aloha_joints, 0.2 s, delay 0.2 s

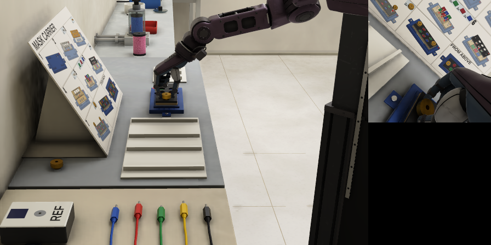R joints -52 18 51 101 48 -40 2, 98 -527 46, 0 0 -100, 71 -71 0, 11, tips 9 23 105, 16 55 105, 5 37 61, -8 35 55, -18 33 50. Torso joints 833. Base. Camera 1046 426 522, -67 -63 -38, -69 73 1
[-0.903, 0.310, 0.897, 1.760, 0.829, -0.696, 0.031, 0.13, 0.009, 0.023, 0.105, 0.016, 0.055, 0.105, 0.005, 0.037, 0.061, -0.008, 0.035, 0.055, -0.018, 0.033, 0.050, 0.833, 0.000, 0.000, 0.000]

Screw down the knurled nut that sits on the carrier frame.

[-0.903, 0.309, 0.898, 1.762, 0.827, -0.698, 0.033, 0.21, 0.015, 0.018, 0.105, 0.012, 0.060, 0.105, 0.005, 0.037, 0.061, -0.008, 0.035, 0.054, -0.018, 0.033, 0.049, 0.833, 0.000, 0.000, 0.000]
